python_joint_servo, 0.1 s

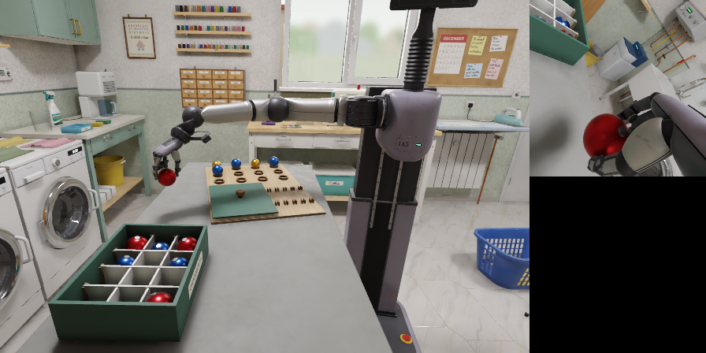R joints 92 98 84 46 -75 -46 -20, 309 -752 1009, 6 -7 -100, 79 -61 9, 35, tips 12 6 105, 12 70 105, 5 36 58, -8 35 51. Torso joints 823. Base. Camera 1099 -316 1315, -93 -15 -34, -16 99 2
arm.servo_j([1.606, 1.710, 1.465, 0.801, -1.312, -0.807, -0.350])
arm.gripper.move(0.035)
arm.move_thumb(0.012, 0.006, 0.105)
arm.move_index(0.012, 0.070, 0.105)
arm.move_middle(0.005, 0.036, 0.058)
arm.move_ring(-0.008, 0.035, 0.051)
torso.move(0.823)
base.move(0.000, 0.000, 0.000)

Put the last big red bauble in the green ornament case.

arm.servo_j([1.606, 1.707, 1.463, 0.795, -1.307, -0.807, -0.355])
arm.gripper.move(0.020)
arm.move_thumb(0.013, 0.009, 0.105)
arm.move_index(0.013, 0.067, 0.105)
base.move(0.063, 0.008, -0.002)
